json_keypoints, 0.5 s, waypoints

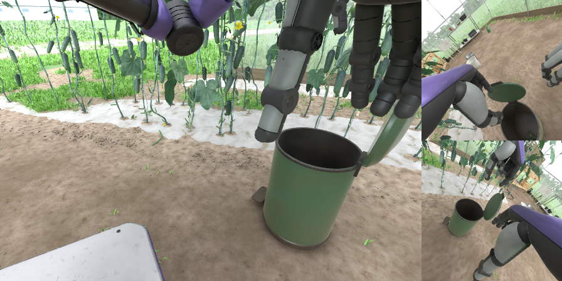R 584 -37 581, 0 0 -100, 100 0 0, 168, tips 26 -19 216, 37 182 218, 7 183 219, -22 184 213, -49 181 180. L 867 96 676, -1 1 -100, -64 77 1, 51, tips 26 -28 217, 26 -135 219, 11 -76 130, -17 -70 116, -37 -69 104. Camera 318 -197 688, 41 76 -51, 88 -48 0
{"right": {"points": [583.6, -36.4, 701.4, 489.9, -36.7, 581.1, 677.9, -36.6, 581.6], "thumb": [26.2, -18.6, 216.2], "index": [36.9, 182.5, 218.3], "middle": [7.0, 183.2, 219.3], "ring": [-21.9, 183.9, 212.8], "little": [-49.1, 180.8, 180.0]}, "left": {"points": [868.6, 94.9, 796.0, 844.4, 123.3, 676.5, 889.7, 68.3, 675.6], "thumb": [25.9, -28.1, 217.2], "index": [26.0, -134.9, 219.1], "middle": [11.2, -76.4, 129.7], "ring": [-17.2, -70.5, 115.8], "little": [-37.2, -68.6, 104.1]}}

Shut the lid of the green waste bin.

{"right": {"points": [583.8, -36.6, 701.1, 490.0, -36.8, 581.0, 678.0, -36.5, 581.3], "thumb": [26.1, -18.5, 216.2], "index": [36.9, 182.3, 218.3], "middle": [6.9, 183.1, 219.3], "ring": [-21.9, 183.8, 212.8], "little": [-49.1, 180.7, 180.0]}, "left": {"points": [899.9, 2.7, 777.5, 877.5, 30.5, 657.6, 922.8, -24.4, 657.5], "thumb": [26.5, -28.5, 217.2], "index": [26.9, -135.1, 219.7], "middle": [11.2, -76.4, 129.0], "ring": [-17.3, -70.7, 116.0], "little": [-36.8, -68.7, 103.5]}}
